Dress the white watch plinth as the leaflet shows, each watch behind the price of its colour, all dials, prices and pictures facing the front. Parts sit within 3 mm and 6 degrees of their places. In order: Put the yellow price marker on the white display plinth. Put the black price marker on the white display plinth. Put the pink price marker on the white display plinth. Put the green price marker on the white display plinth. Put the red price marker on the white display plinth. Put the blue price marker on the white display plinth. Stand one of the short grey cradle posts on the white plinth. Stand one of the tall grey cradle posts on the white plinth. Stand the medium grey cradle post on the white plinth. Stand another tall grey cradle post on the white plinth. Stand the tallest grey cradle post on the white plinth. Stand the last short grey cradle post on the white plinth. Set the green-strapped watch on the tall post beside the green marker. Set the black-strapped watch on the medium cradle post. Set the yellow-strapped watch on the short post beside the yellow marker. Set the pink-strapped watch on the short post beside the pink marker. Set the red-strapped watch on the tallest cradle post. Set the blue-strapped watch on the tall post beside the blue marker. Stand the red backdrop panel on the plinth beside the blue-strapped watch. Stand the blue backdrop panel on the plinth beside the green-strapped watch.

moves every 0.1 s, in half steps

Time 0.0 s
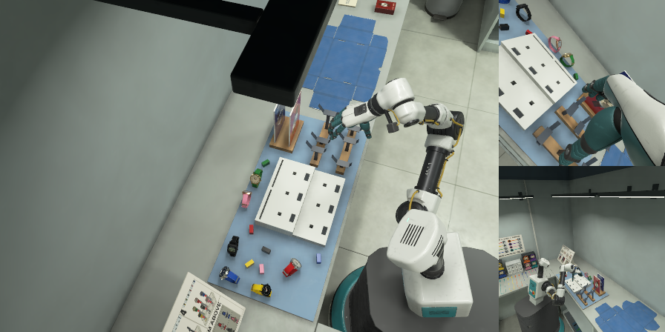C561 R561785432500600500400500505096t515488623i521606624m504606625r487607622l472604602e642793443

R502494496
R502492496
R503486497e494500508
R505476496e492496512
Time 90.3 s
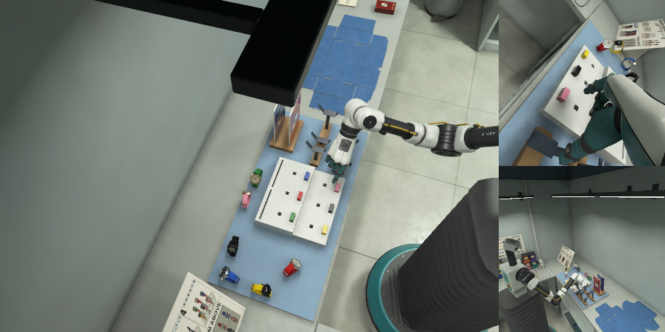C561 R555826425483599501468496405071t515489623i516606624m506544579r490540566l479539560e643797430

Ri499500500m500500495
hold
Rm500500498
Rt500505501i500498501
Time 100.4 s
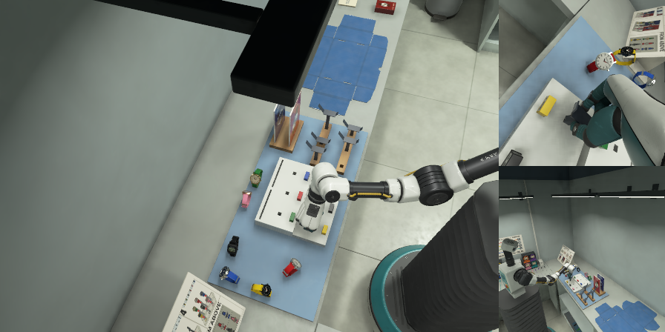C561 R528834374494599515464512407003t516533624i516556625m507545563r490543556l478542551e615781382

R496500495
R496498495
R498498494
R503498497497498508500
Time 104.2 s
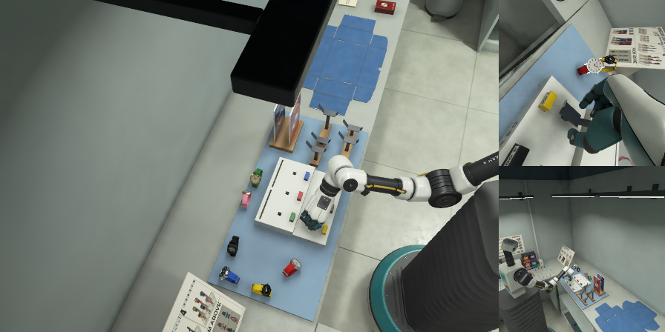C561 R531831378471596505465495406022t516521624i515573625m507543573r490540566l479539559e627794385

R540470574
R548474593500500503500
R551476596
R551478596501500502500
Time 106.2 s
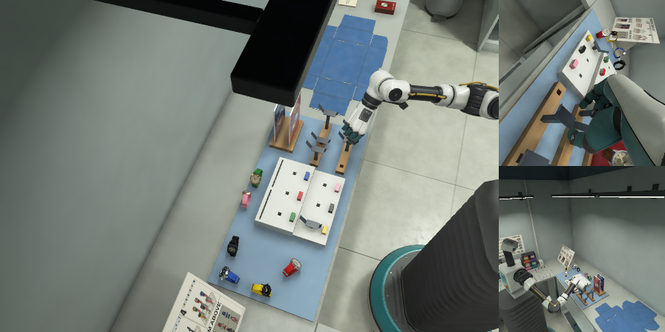C561 R569818453468594512465500406022t516521624i515573625m507543574r490540566l479539560e668780457

R502516496
R502536496
R502544496
R502538499
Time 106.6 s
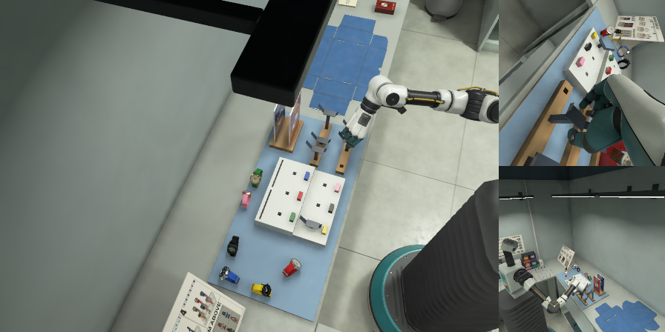C561 R569826453468594512465500406022t515521624i515573625m507543574r490540566l479539560e668783455

R502526499
R502516499
hold
hold
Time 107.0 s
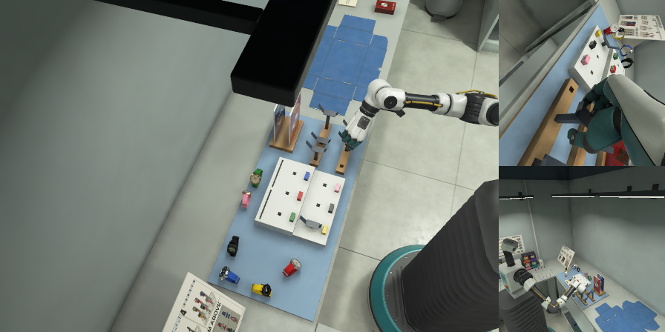C561 R569829453468594511465500406022t515521624i515573625m507543574r490540566l479539560e668785453

hold
Rt499504500i500495500
hold
Ri501495500
Rt500503501i500495500
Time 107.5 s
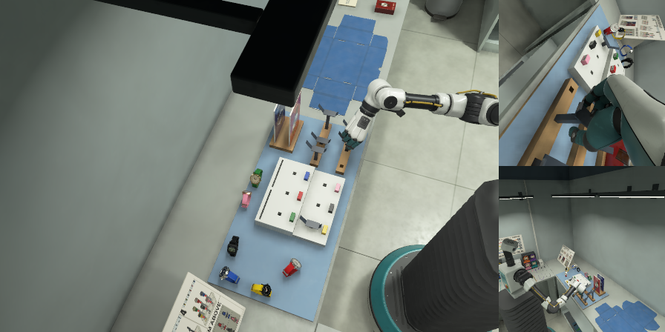C561 R570829453468594512465500406016t515525624i515568625m507543574r490540566l479539560e668785453

Rt500503500i500495500
Rt500503500i500495500
Rt500505500i500495500
Ri500495500
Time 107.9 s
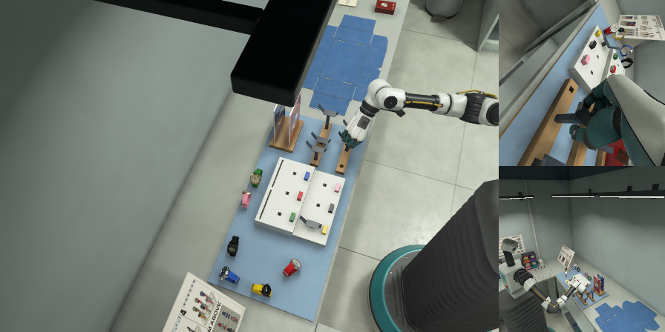C561 R570829453468594512465500406010t515528624i515563626m507543574r490540566l479539560e668785453

Rt500504500i501495500
Rt500504500i501494500
Rt500505500i501494500
Ri500494500
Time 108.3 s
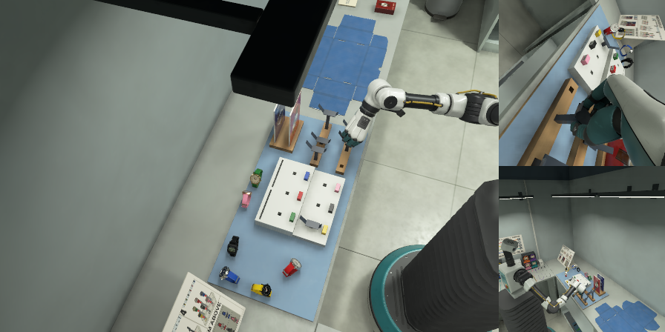C561 R570829453468594512465500406003t515532625i516558626m507543574r490540566l479539560e668785453

Rt500502499i500496499
Rt501506498i501492497m500500499r500500499l500500499
Rt501511496i502489495m500500497r500500497l501500497
Rt501512496i502489495
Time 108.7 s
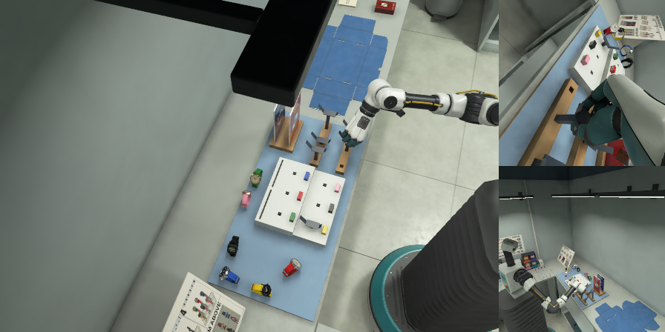C561 R569829453468594512465500406001t515534624i516556626m507543572r490540564l479539558e668785453

R500488497t501512497i502488496m500500497r500500497
R500470497m500500497r500500497l501501497
R496458493m500500497
R487458482501500502500m500500497r500500497
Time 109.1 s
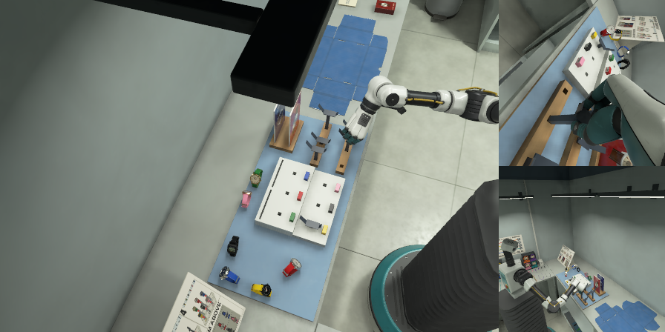C561 R569824452468594512465500406001t515534624i516556626m507544568r490540561l479540555e668784455

R467462462503500503500m500500497r500500497l500500498
R448466442504500505500
R433468428502500506500m500500497r500501497l500500498
R423470426502500506500
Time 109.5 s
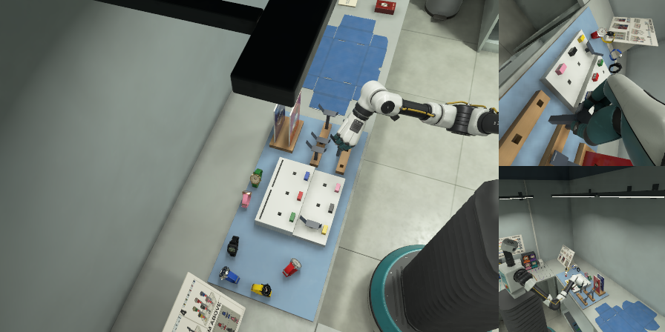C561 R557817440465593513465500406001t515534624i516556626m507544565r491540558l479540552e657790445

R417474434505500506500
R409478444508500506500m500501498r499501499l500501499
R404480453511500506500
R401480461512502508500
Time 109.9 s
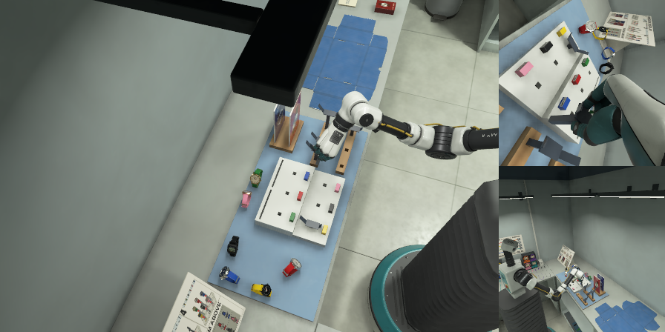C561 R537813430461590518465504406002t515534624i516556626m507545563r490541556l479541551e636792425

R405488466512504505500r500502499l500501499
R410498466511504504500
R429508469508502503500
R458516478505502503500
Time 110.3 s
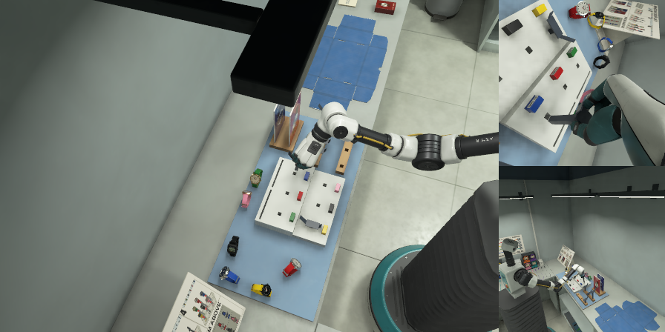C561 R520814423460588524463509407002t515534624i516556626m507545563r490543556l478542551e620784412

R484516490504502502500
R496508498
hold
hold
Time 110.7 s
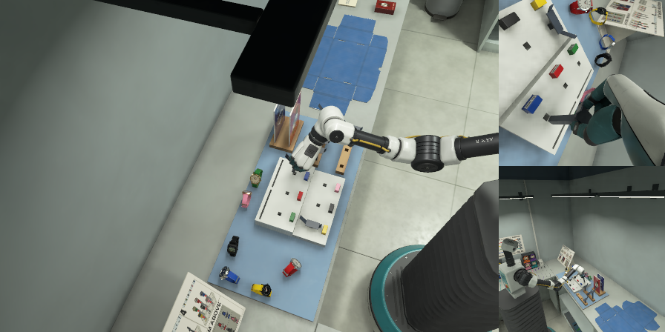C561 R519816423460588526463510408002t515534624i516556626m507545563r490543556l478542551e618783410

hold
R505500496502498499500
R506504495503496497500
R505506496
R503504497
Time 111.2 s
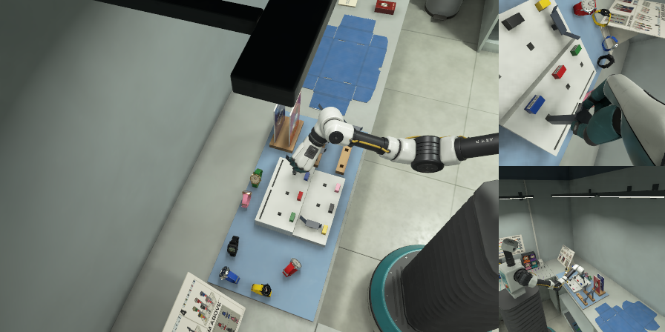C561 R519817423460588526464511407002t515534624i516556626m507545563r490543556l478542551e618783409

R503504497
R502502496
R503500495
R503498492
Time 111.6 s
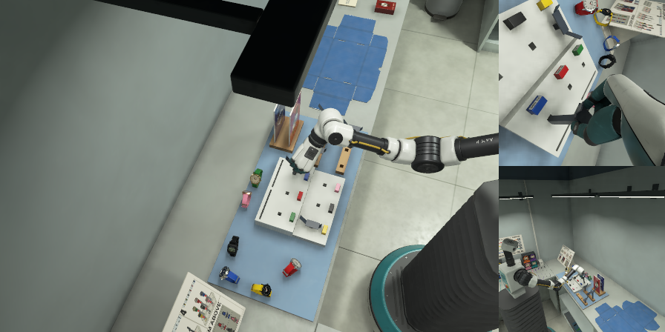C561 R519819422460588526464511407002t515534624i516556626m507545563r490543556l478542551e618783409

R506498489
R506496489
R503496497496500498500
R498496504490500495500
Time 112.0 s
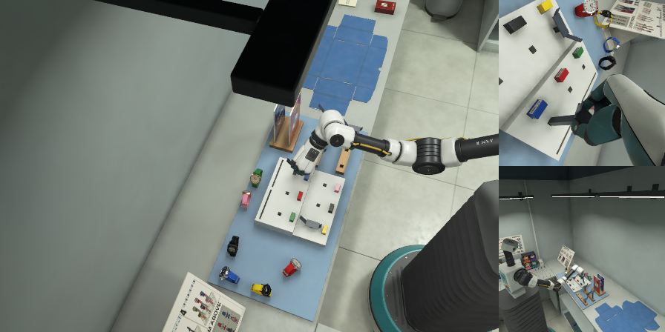C561 R520819421461588525464511407002t514534624i516556626m507545563r490543556l478542551e619784409

R496496511485502492500
R496496511482502492500
R496496511482500492500
R497496508485500495500
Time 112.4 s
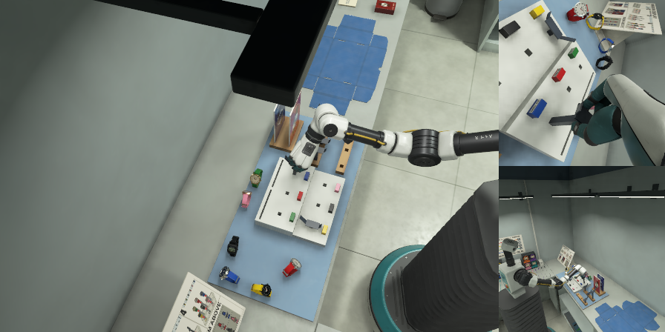C561 R519819423466593515464502407002t514534624i516556626m507545563r490543556l478542551e615778413

R501496504492500497500
hold
hold
hold
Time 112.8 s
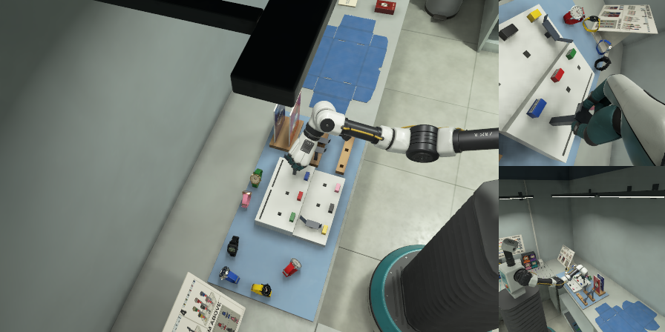C561 R518819424468594511464499407002t514534624i516556626m507545563r490543556l478542551e614775414

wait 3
R503494497
hold
hold
Rt503511497
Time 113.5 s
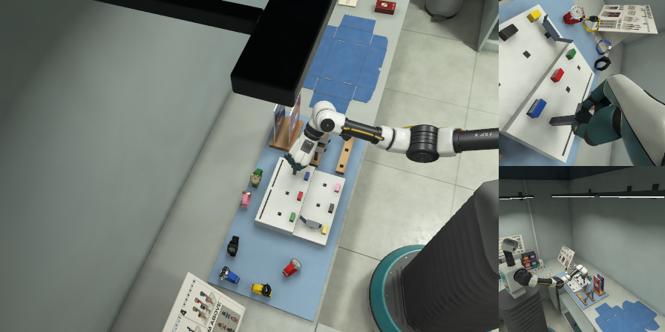C561 R519819424468594512464499407002t514534624i516556626m507545563r490543556l478542551e614775414

hold
R503498497
R502500499
R501506502
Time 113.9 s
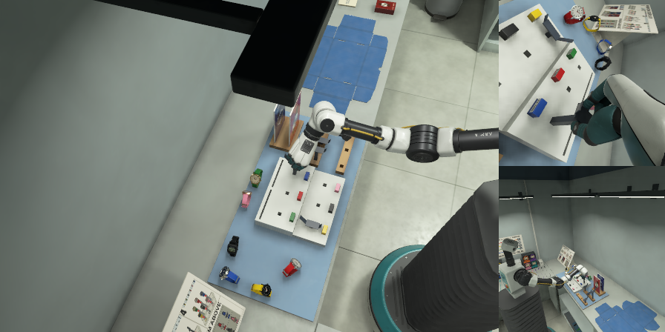C561 R518820424468594512464499407002t515534624i516556626m507545563r490543556l478542551e614775414

R500514503
R501516502
R502508499
hold
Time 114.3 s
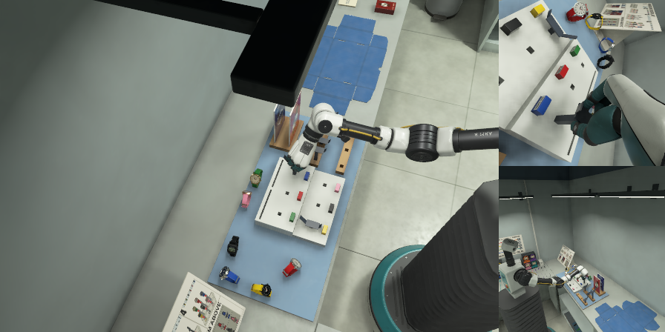C561 R518823425468594511464499407002t515534624i516556626m507545563r490543556l478542551e613775415

hold
R503498497t501509498i501491497
Rt500503499i500497499
Rt500499500i500501500
Rt501497500i500503500
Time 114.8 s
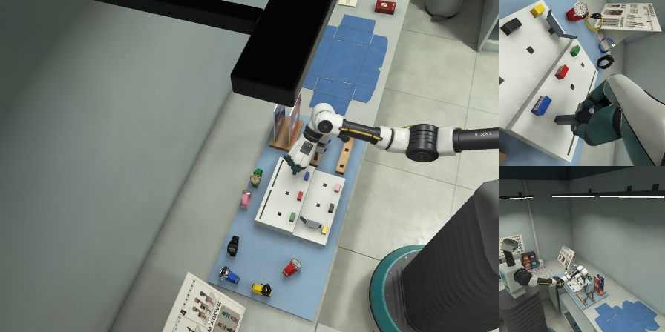C561 R518823425468594511464499407003t515533624i516557626m507545563r490543556l478542551e613775415

Rt500495500i499505500
Rt500484500i499518499m500499505r500498504l500499503
Rt500488500i499515500m500499504r500499504
Rt500493500m499499508r500498507l501498506
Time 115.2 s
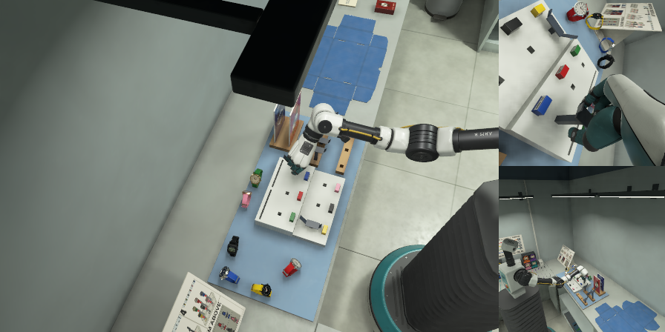C561 R518823425468594511464499407022t515521625i515571626m507544566r490542559l478541553e613775415

Ri500502500m499500506r500500504l500499503
Rt500501500m500500506r500500504
R503492497m500500502r500500502l500500502
R503476497m500500502r500500502
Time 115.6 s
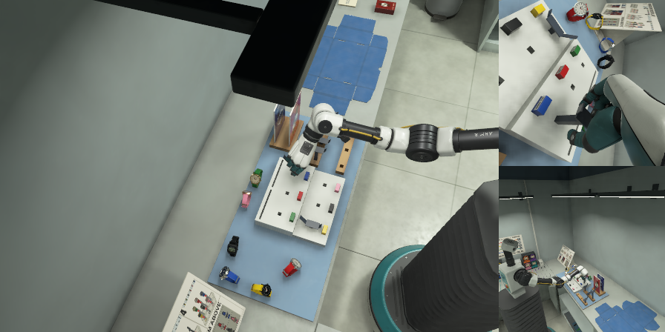C561 R518823425468594511464499407023t515520625i515573626m506543573r490541563l478540556e613775415

R504458499r500500502
R508452506r500499502l501500502
R517456517498502501500
R538468541497502500500
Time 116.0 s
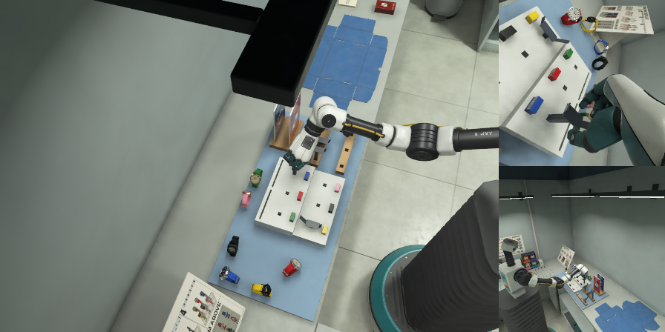C561 R519815426467594511464499407023t515520625i515573626m506543574r490540566l479539559e615775417

R559480563497502500500
R577490574496500498500
R587500570497500497500
R591508566499500496500
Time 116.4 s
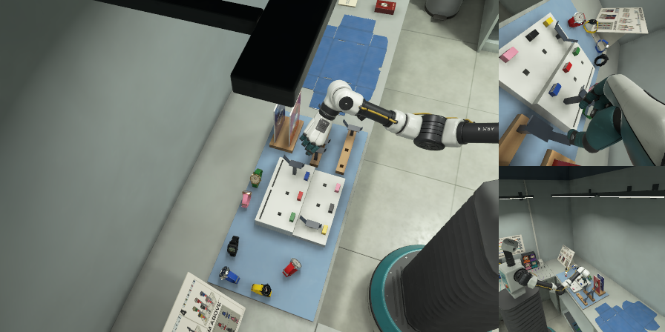C561 R534813441468594510463497407023t515520625i515573626m506543574r490540566l479539559e627782430

R593512562498498494500
R593512562498498494500
R590514562499498493500
R593516562499498493500
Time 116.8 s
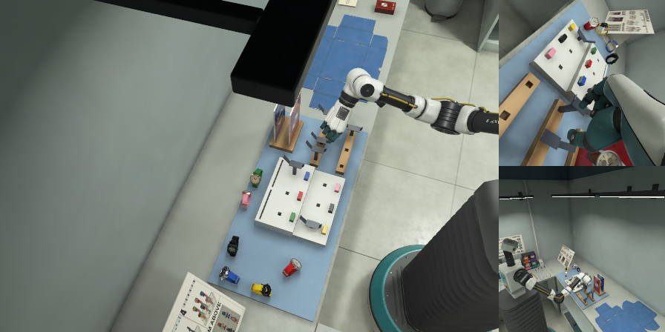C561 R551816453471595509463498407023t515520625i515573626m506543574r490540566l479539559e645784445

R592518561499498493500
R589522561500500494500
R581524554500500494500
R560522538
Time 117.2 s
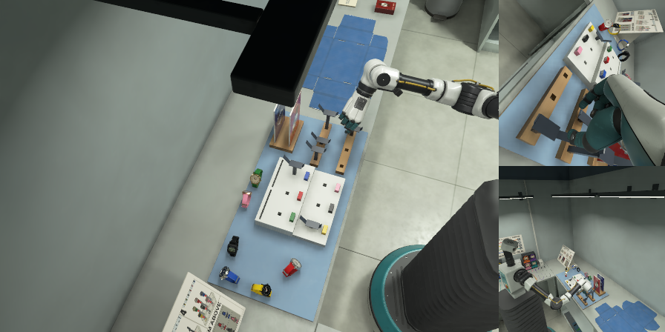C561 R571821467476597509464500407023t515520625i515573626m506543574r490540566l479539559e663777459

R535520522
R515514508
hold
R500498497
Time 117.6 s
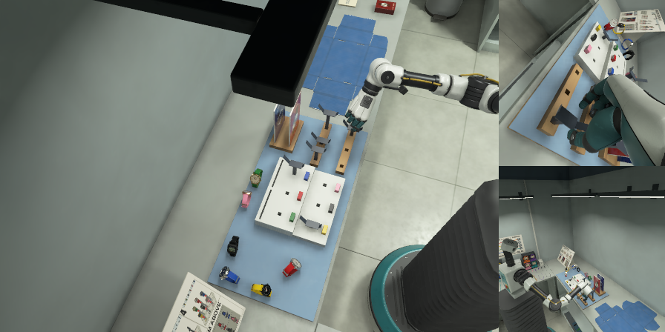C561 R576825470476597509464500407023t515520625i515573626m506543574r490540566l479539559e667775461

hold
R502500499
R502516499500500497500
R503534497
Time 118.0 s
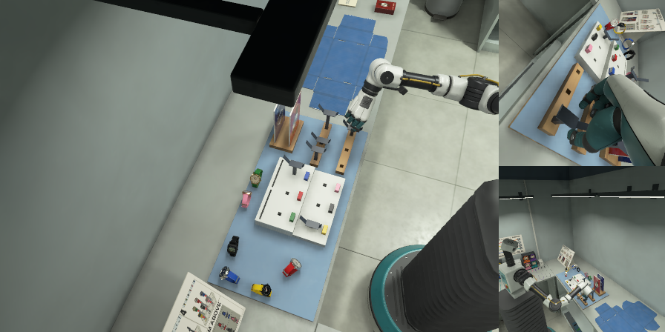C561 R576826471477597509464500407023t515520625i515573626m506543574r490540566l479539559e666776460

R502540496
R500536497
R500524497
R502514499
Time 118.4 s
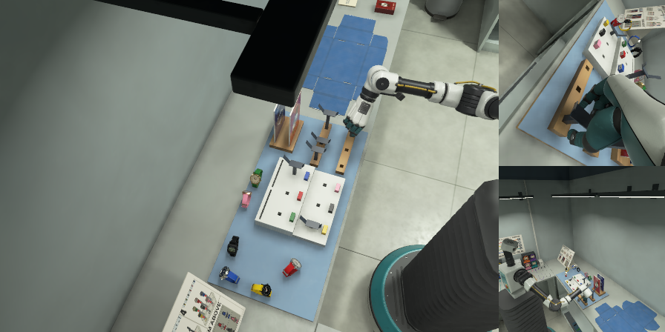C561 R576834470478597509464500407023t515520625i515573626m506543574r490540566l479539559e664780457

hold
hold
hold
hold
Rt500506500i500494500
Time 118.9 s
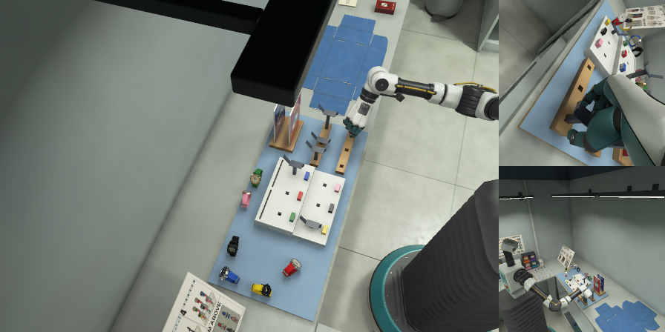C561 R576835470478597509464500407023t515520625i515573626m506543574r490540566l479539559e664780457

hold
Ri500494500
Rt500505500i500494500
Rt500505500i500494500
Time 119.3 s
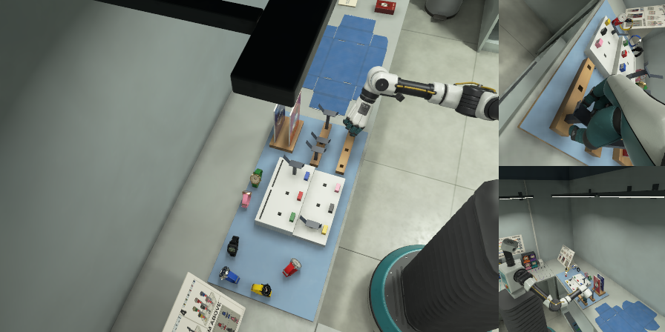C561 R576835470478597509464500407014t515526625i515567626m506543574r490540566l479539559e664780457

Rt500505500i500494500
Rt500505500i501494500
Rt500505500i501494500
Rt500505500i501494500
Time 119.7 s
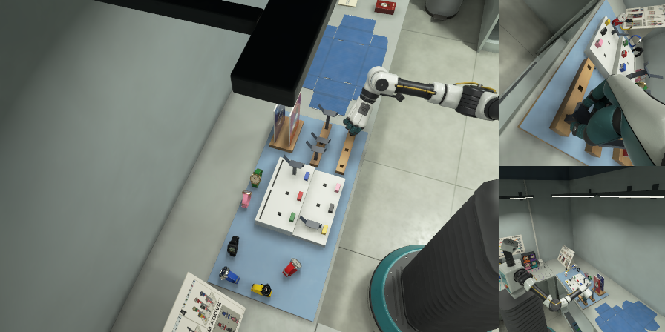C561 R576835471478597509464500407003t515533625i516559626m506543574r490540566l479539559e664780457

Rt500505500i501494500
Rt500503499i500495498
Rt500507497i501491496m500500499r500500498l500500499
Rt501512496i502487495m500500497r500500497l500500497
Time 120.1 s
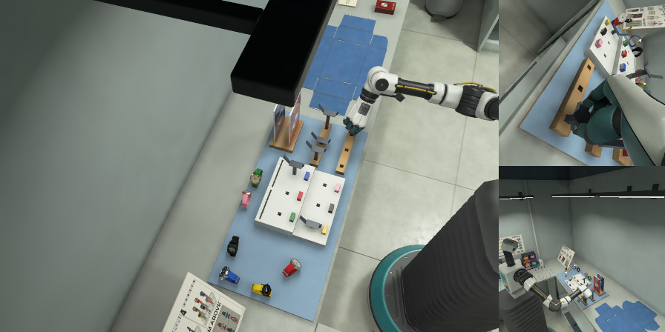C561 R576835470478597509464500407002t515534625i516558626m506543574r490540566l479539559e664780457

hold
R502494499m500500497r500500497
R502478499m500500497r500500497l501501498
R502464496m500500497l501501498
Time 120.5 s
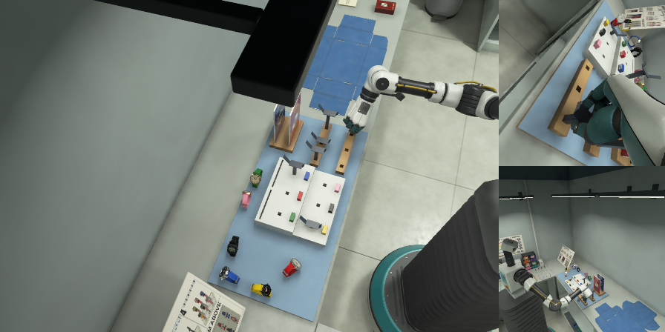C561 R576833470478597509464500407000t515535624i516558626m506544569r490540561l479540555e664780457

R494460484502500499500m500500497r500500497l501501498
R483468467500500497500m500500497l500500498
R466476439500500494500m500500497r500500497l500500498
R454482416502500493500
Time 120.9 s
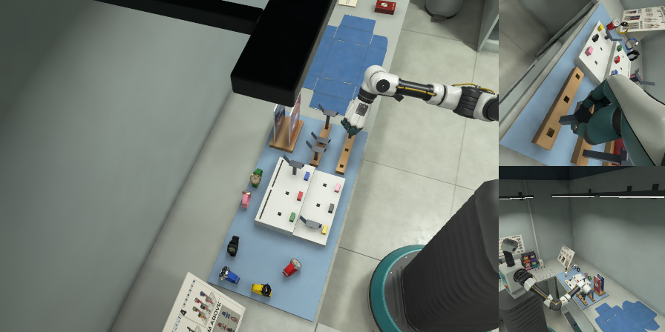C561 R572827462481598509464501407001t515535624i516557626m506544566r490540559l479540553e662781456

R445486402502500493500m500500497r500501498l500501498
R445488399500500494500
R446490401500500494500
R448492402502500496500m500501499r499501499l500501499
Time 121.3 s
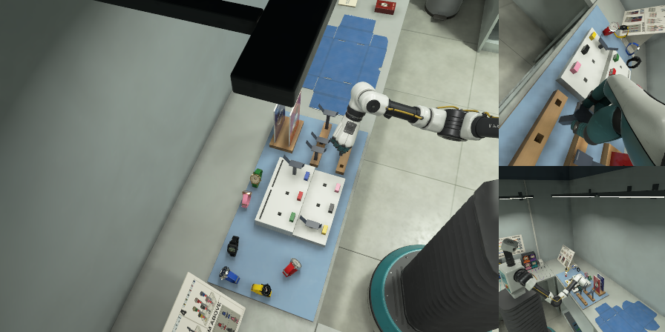C561 R560826442485598509464503407001t515535624i516557626m506544563r491541557l479541551e649790441

R448492400503502495500
R449490398503502495500
R449490398503502495500r500502499
R449490398503502495500
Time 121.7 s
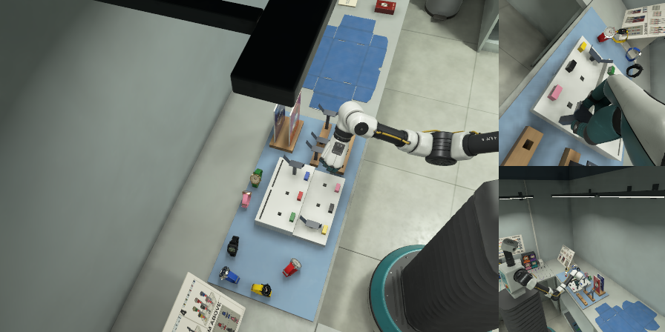C561 R549825421489599512463507407001t515535624i516557626m506545563r490543556l478542551e635794421

R449492398503502495500
R449494398503502495500
R453496403503502495500
R458500412505502496500
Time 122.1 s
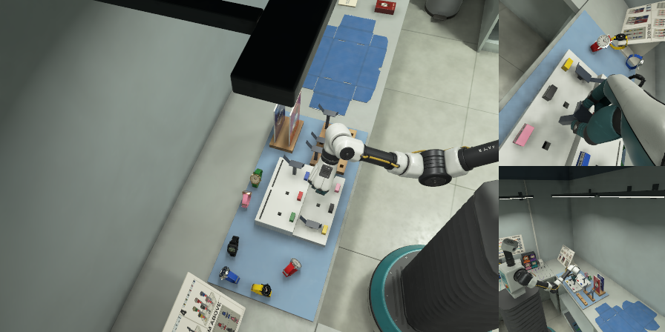C561 R540824403493599513463510408001t515535624i516557626m506545563r490543556l478542551e623790401

R472508437
R486512462502502499500
R494508484
hold
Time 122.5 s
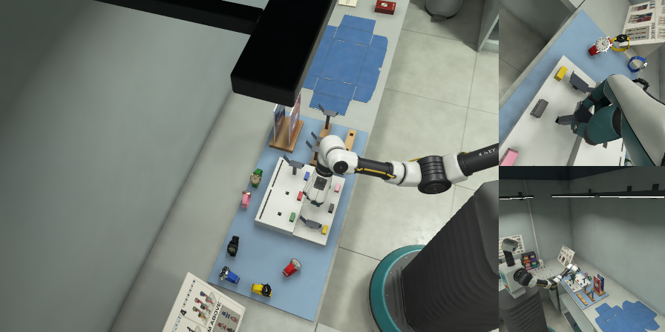C561 R535827394495599515462512408001t515535624i516557626m506545563r490543556l478542551e620788394

R502498499501500502500
R503498497
hold
hold
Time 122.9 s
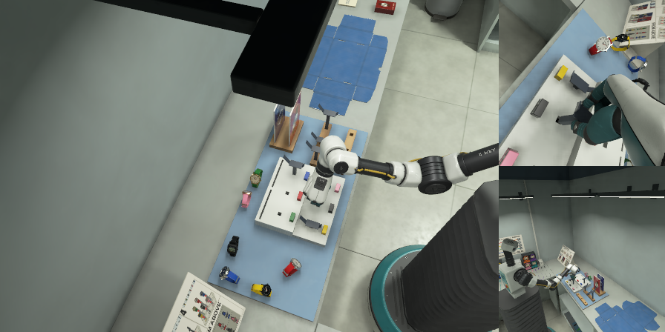C561 R535827394495599515462512408001t515535624i516557626m506545563r490543556l478542551e620788394

R503500497502498499500
R505502496
R505504496
R503504497
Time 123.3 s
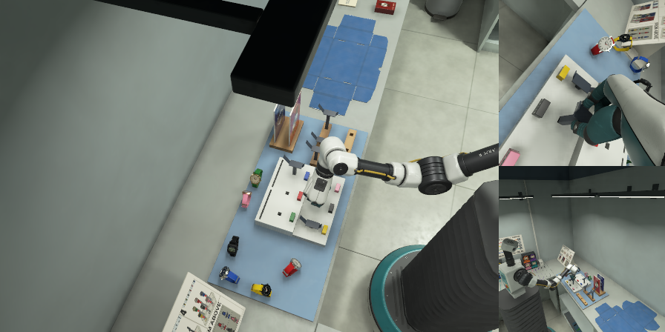C561 R536828394495599516463513408001t515535624i516557626m506545563r490543556l478542551e620788393

R503504497
R502504499
R500502497
R496498495
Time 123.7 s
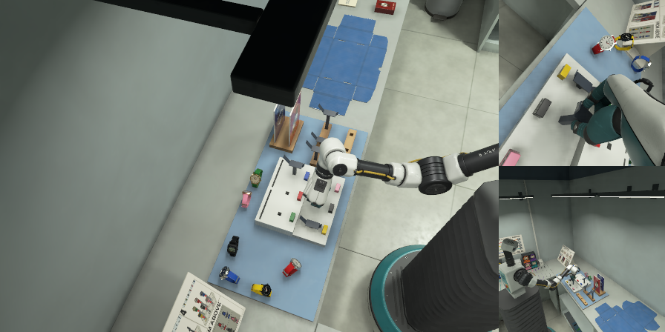C561 R536829394495599516462513408001t515535624i516557626m506545563r490543556l478542551e620788393

R495498494
R495498494
R500498497498500507500
R507496499495498512500
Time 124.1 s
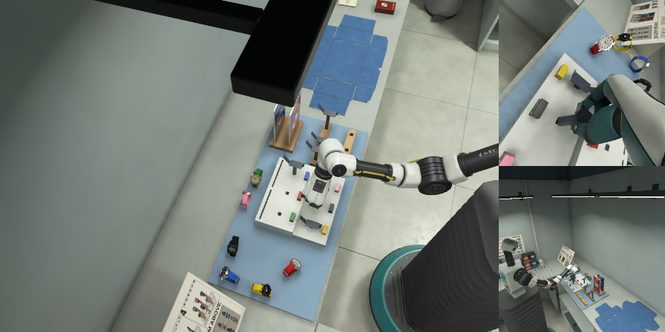C561 R534830394494599516462512408001t515535624i516557626m506545563r490543556l478542551e620788393

R514498504492498518500t503511497
R515498503490498519500
R513500502490500519500
R510500502493500517500
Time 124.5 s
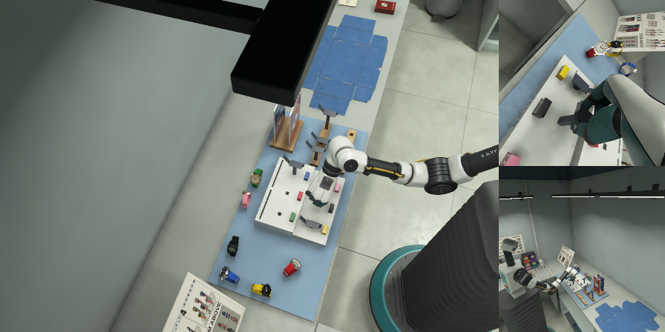C561 R536830394481598509462502407001t516534624i516557626m506545563r490543556l478542551e627794396

R506500500496500511500
hold
hold
R503496497
R503496497
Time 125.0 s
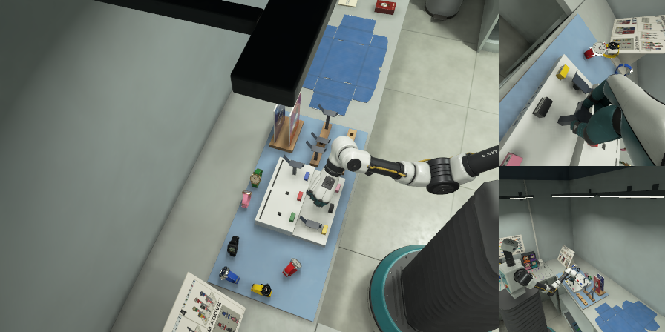C561 R537830395477597508462499407001t516534624i517557626m506545563r490543556l478542551e630796397

R503498497
R504500499
R506506500
R506514500
